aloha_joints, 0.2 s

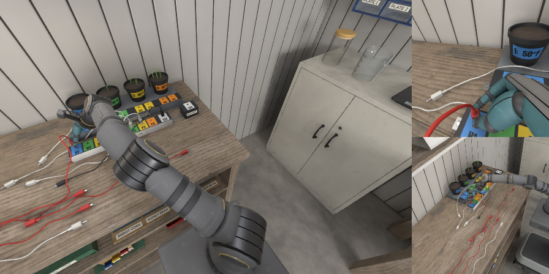R joints -39 54 -38 57 73 52 8, 619 322 62, -22 70 -68, 96 2 -29, 0, tips 3 30 104, 14 46 105, 5 38 53. Torso joints 481. Base. Head -30 49. Camera 7 120 571, 57 -34 -75, -51 -86 0
[-0.678, 0.951, -0.672, 1.003, 1.276, 0.914, 0.135, 0.00, 0.003, 0.030, 0.104, 0.014, 0.046, 0.105, 0.005, 0.038, 0.053, 0.481, 0.000, 0.000, 0.000, -0.532, 0.849]

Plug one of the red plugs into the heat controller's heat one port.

[-0.678, 0.954, -0.664, 1.015, 1.282, 0.902, 0.121, 0.00, 0.009, 0.041, 0.101, 0.015, 0.036, 0.102, 0.005, 0.038, 0.053, 0.481, 0.000, 0.000, 0.000, -0.531, 0.849]
